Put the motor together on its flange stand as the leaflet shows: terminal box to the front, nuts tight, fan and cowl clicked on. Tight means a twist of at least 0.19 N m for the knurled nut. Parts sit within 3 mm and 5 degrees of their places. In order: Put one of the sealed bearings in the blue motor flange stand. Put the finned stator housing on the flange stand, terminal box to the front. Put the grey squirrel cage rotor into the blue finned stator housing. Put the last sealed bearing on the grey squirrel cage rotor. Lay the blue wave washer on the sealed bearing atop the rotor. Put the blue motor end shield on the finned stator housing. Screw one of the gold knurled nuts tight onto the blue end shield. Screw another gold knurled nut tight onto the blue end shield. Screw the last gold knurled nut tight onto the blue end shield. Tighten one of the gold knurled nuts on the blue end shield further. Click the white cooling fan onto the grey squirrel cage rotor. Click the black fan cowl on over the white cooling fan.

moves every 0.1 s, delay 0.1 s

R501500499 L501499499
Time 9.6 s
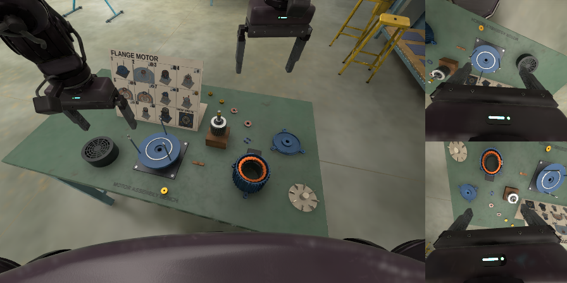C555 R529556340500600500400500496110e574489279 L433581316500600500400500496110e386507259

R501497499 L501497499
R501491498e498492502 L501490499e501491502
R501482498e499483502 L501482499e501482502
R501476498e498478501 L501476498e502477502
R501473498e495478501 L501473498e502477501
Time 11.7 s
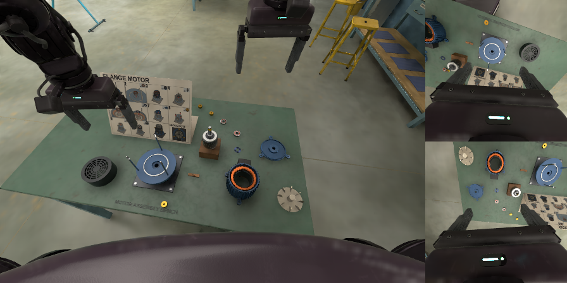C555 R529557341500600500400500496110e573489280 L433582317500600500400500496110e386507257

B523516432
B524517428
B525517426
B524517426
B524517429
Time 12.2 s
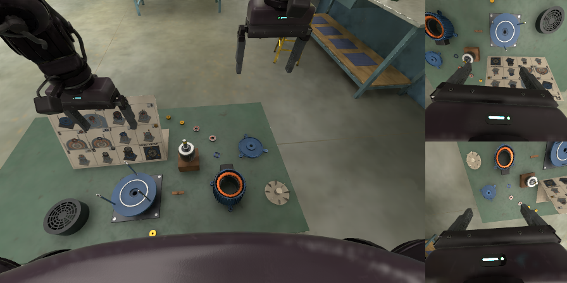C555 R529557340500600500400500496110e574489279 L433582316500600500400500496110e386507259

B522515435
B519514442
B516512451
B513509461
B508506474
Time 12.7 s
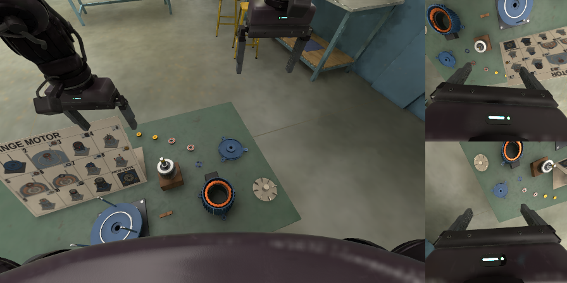C555 R529557340500600500400500496110e574489278 L433582316500600499400500496110e386507256

B504503487
hold
hold
hold
hold
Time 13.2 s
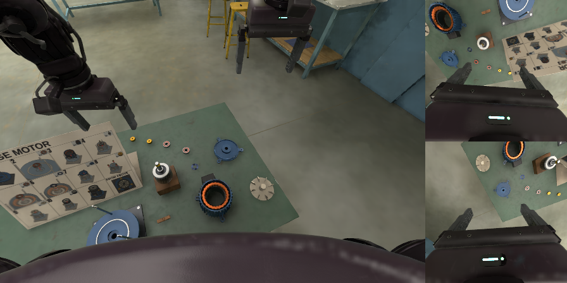C555 R529556340500600500400500496110e574489279 L433581316500600500400500496110e386507259

hold
R506504498500496500500e501499498 L502504505500500500460e506495504
R512509496500490500500e506496492 L503508510500500500460e510492508
R523516494500482500500e514497489 L505515519500500500460e514495517
R532523492500475500500e523502490 L507522529e517500527
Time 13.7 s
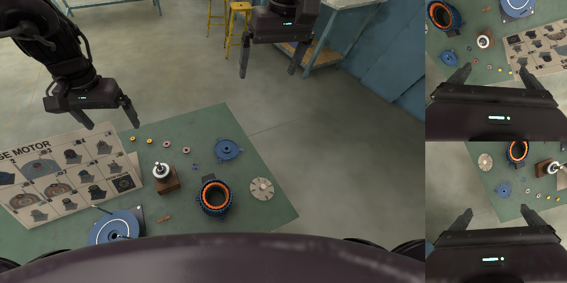C555 R533560339500600500401500486110e576488277 L434584320500600499400500496109e388505260

R537528492500471501500e528506491 L508528535501500500460e517508533
R539530492500469501500e531512494 L508530537501500500466e517513535
R539530491500468500500e532516496 L507533535e519514534
R538530490500468499500e530518496 L506535533e520517532
R538529489501468500500e530521496 L506537530e517524531
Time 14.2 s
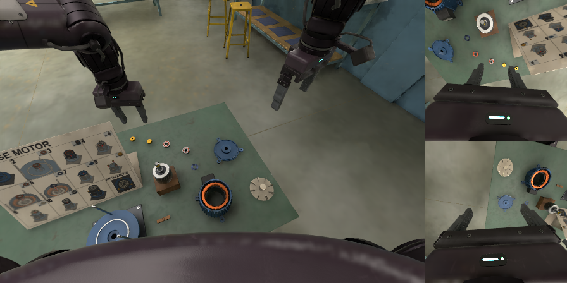C555 R552576335500600500425499434110e591493271 L437601339500600499400500496054e397509277

R538529489500468500500e530523496 L505538527e514531530
R538529490500468500500e529526497 L505540526501501500500e514533528
R537530491500468499500e525525495 L505542525e515535526
R536529491500470499500e523526494 L504543522e516535522
R532525492500473500500e519523493 L502545519e516538519
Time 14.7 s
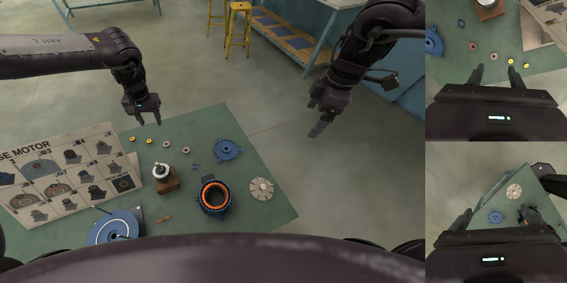C555 R573593331500600500476500403110e608506267 L439624354500600499400500497054e405524292

R523518493500479500500e512515495 L502546515
R514510495501487499500e506509498 L502547511
R506504496500494499500e502504501 L501547509
L500545507e517537510
L499536505e514533506
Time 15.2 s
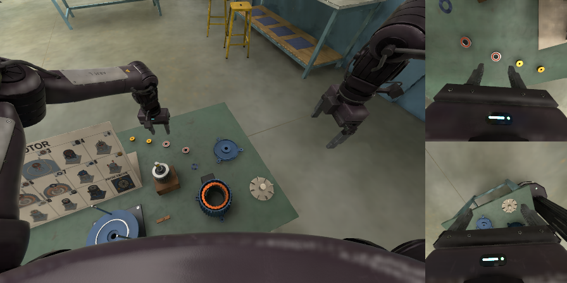C555 R583600328500600500504500400110e616514263 L441649362500600499400500497054e414542300

L499527502501500500500e511524503
R499499499 L500516500
L500508499
L500503499
hold
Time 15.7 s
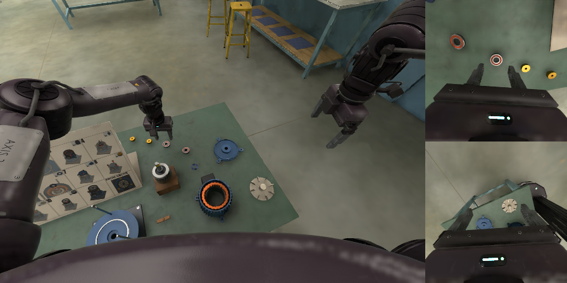C555 R583600328500600500504500400110e616514263 L441660363500600500400500497054e418553302

hold
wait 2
L499499498
R499498497 L498498497
hold
hold
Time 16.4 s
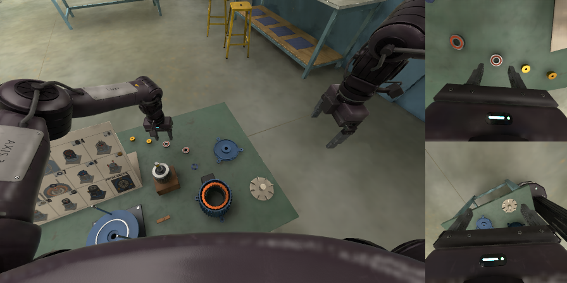C555 R583600328500600500504500400110e616514263 L441660363500600500400500497054e418553302

hold
L499504498
L499510497
L499517496
L499521496
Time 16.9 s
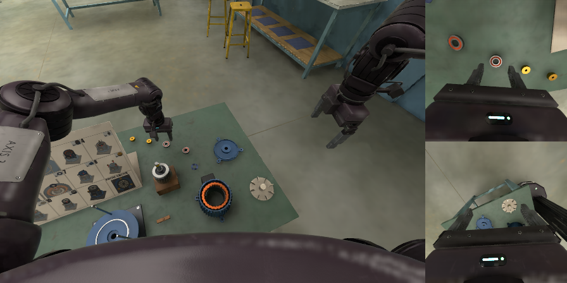C555 R583600328500600500504500400110e616514263 L441662363500600500400500497054e418554302

L499518497
L499513498
hold
hold
L499499499
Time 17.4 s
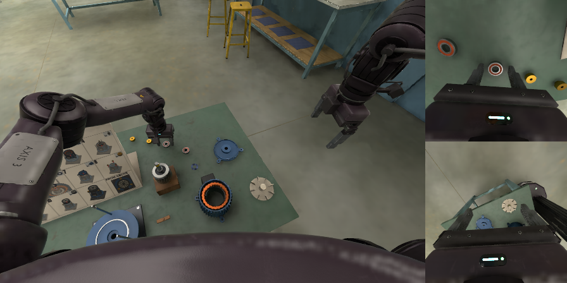C555 R583600328500600500504500400110e616514263 L441671362500600500400500497054e420560302

L499499499500500500460
L500499498500500500460
L500499498500500500460
hold
hold
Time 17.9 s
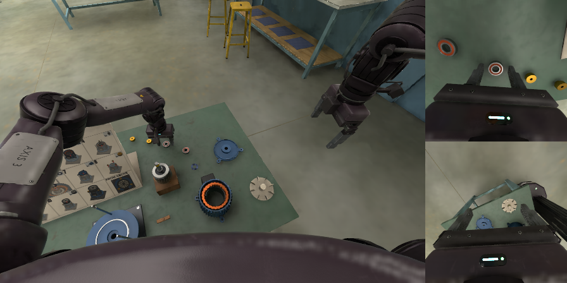C555 R583600328500600500504500400110e616514263 L441671362500600500400500497051e420560302

L499500498501500500460
L499500499501500500490
L499500499500500500490
L499500499500500500490
R499499499
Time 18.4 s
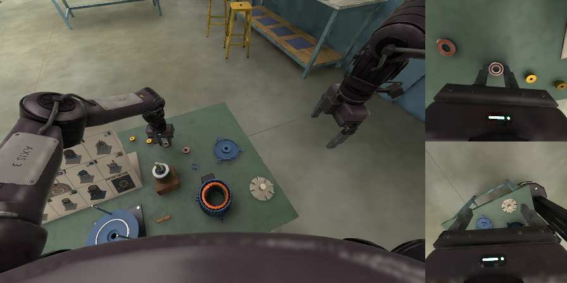C555 R583600328500600500504500400110e616514263 L441671362499600500400499497033e420560302

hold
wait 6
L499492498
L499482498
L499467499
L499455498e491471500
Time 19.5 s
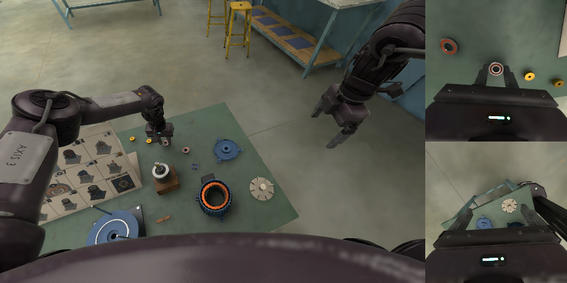C555 R583600328500600500504500400110e616514263 L441667362499600501400499497033e418557301

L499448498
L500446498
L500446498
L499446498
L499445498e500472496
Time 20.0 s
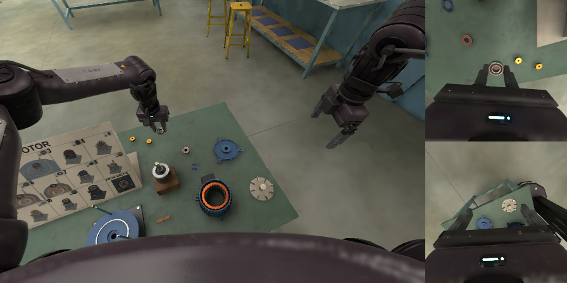C555 R583600328500600500504500400110e616514263 L441640362499600501400499497033e411541299

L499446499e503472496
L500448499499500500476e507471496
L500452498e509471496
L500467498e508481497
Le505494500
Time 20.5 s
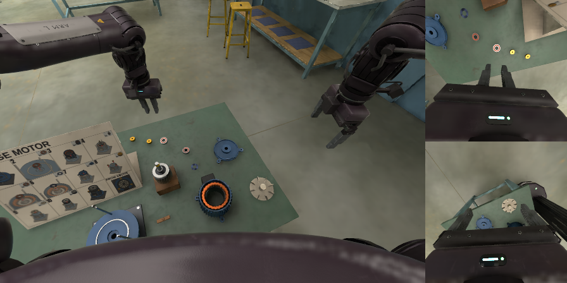C555 R583600328500600500504500400110e616514263 L441611362500600500400500497016e410525295

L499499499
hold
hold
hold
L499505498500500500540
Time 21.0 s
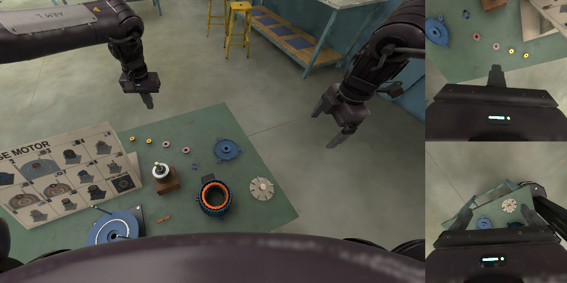C555 R583600328500600500504500400110e616514263 L441608362500600500400500497000e411523295

L499514498500500500540
L499528499500500500540
L499539499500500500540
L498545499500500500540
L499548499501500499540
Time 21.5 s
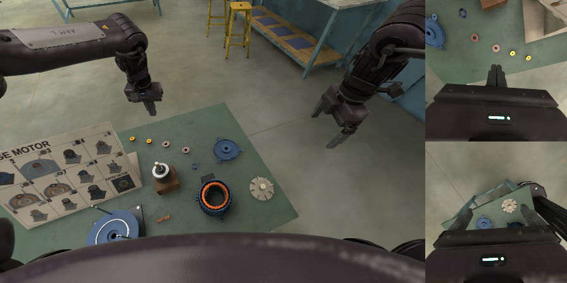C555 R583600328500600500504500400110e616514263 L441620362499600500400499497007e411529297

L499549499501499499533e507526508
L498548498e511524508
L499547498e510528507
L499546499
L499537499
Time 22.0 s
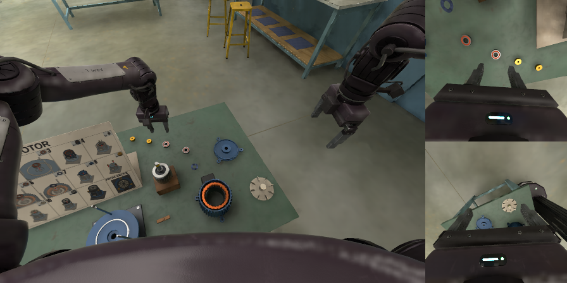C555 R583600328500600500504500400110e616514263 L440647362500600500400500496054e413543300

L499526499e508524503
L499516499
L499509498
hold
hold
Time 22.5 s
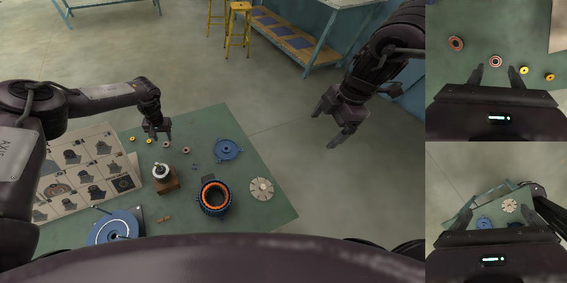C555 R583600328500600500504500400110e616514263 L440661362500600500400500496054e416553301

hold
L500504498
L500510498
L500517498
L500520498
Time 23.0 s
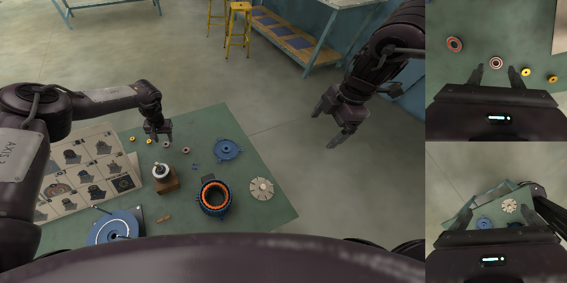C555 R583600328500600500504500400110e616514263 L440664362500600500400500496054e417555301

L500517499
L500512499
L499506498
hold
hold
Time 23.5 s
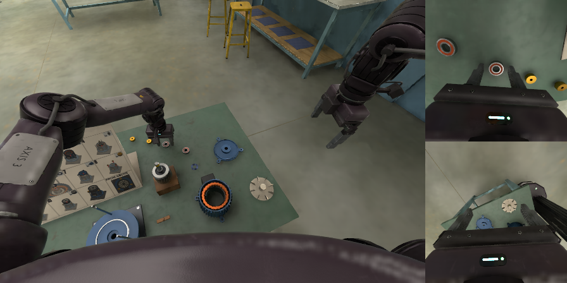C555 R582600328500600500504500400110e616514263 L440671362500600500400500496054e420560301

L500499499500500500474
hold
hold
L499499498
hold
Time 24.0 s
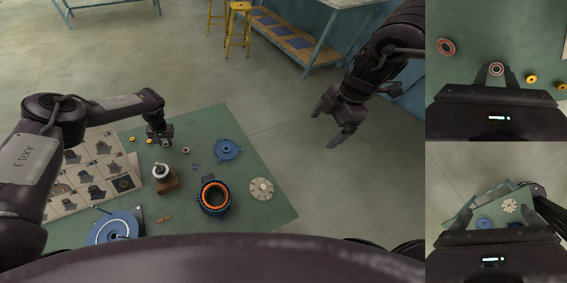C555 R582600328500600500504500400110e616514263 L441671362500600500400500496034e420560302

hold
hold
hold
L499492498
L499484498
L499471499
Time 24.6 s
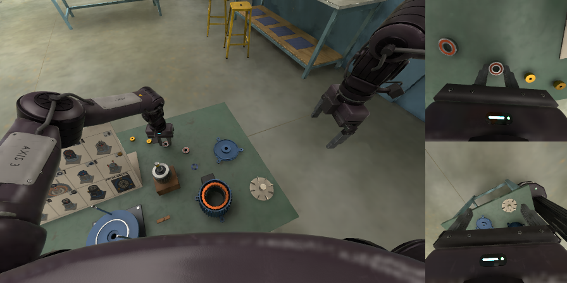C555 R582600328500600500504500400110e616514263 L441669362500600500400500496033e420560301

L499459498
L499451498e490471499
L499450498e494469498
L499449498
L500449499
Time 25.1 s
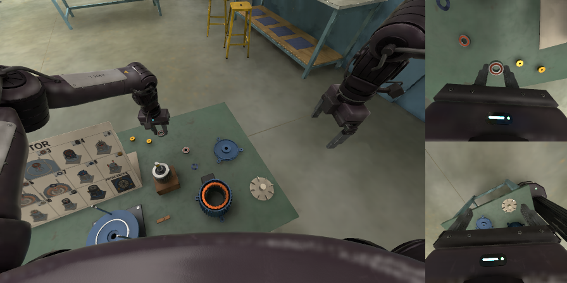C555 R583599328500600500504500400110e616514263 L440645362500600500400500497033e413545300

L500449499
L499449498
L499449498e503473496
L500450498e508467495
L500452499e510470495
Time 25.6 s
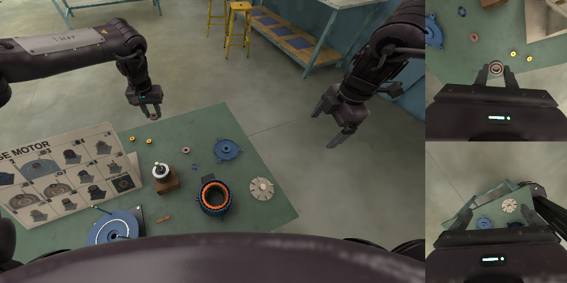C555 R583600328500600500504500400110e616514263 L441617362500600500400500496033e410531296

L500456498e511473495
L499467498e511480497
L499480499e509489499
L498491499
hold
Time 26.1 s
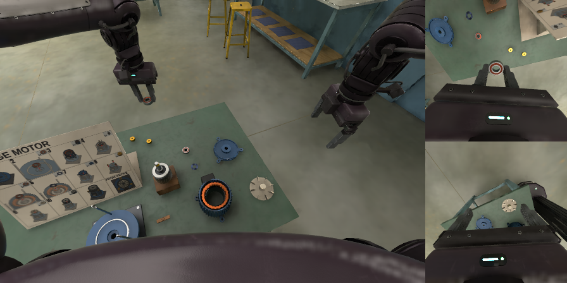C555 R582600328500600500504500400110e616514263 L441599362500600500400500496033e413517293

hold
hold
B499500500
B492502504
B479504512
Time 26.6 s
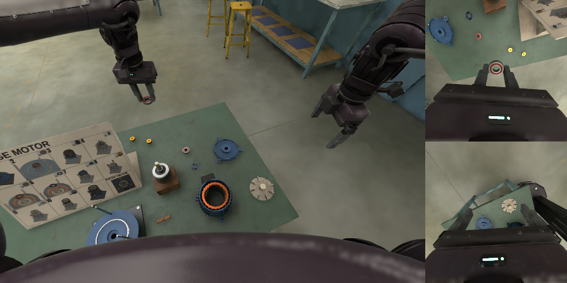C555 R582600328500600499504499400110e616514263 L440599362500600500400500496033e413517293

B465506520
B454509527
B446510531
B443510532
L501501500 B444510532
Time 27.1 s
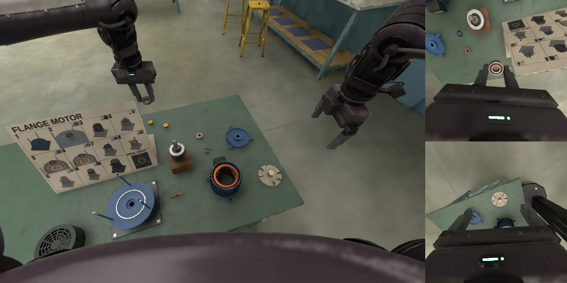C555 R582599327500600500504500400110e618514264 L440599361500600500400500496033e414516296

B450509529
B460507523
B473505516
B487503508
hold
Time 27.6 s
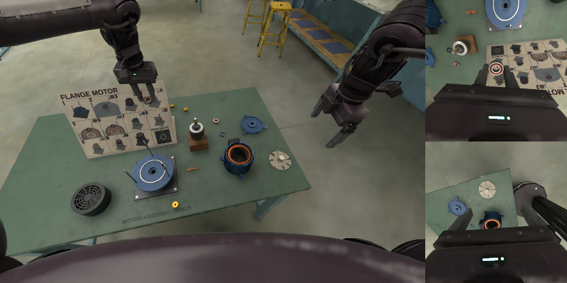C555 R583599329500600500504500400110e616514266 L441599363500600500400500496033e414517296

hold
hold
hold
hold
hold
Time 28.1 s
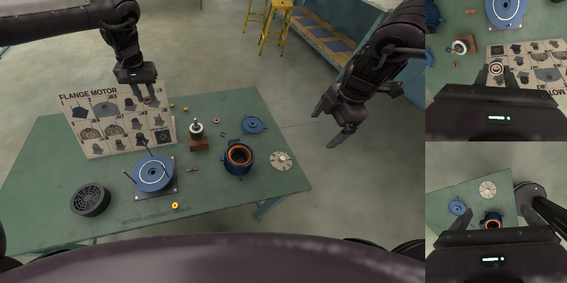C555 R583599328500600500504500400110e616514263 L441599362500600500400500496033e412517293

hold
hold
hold
L499501495500505500500
L498503489500512500500
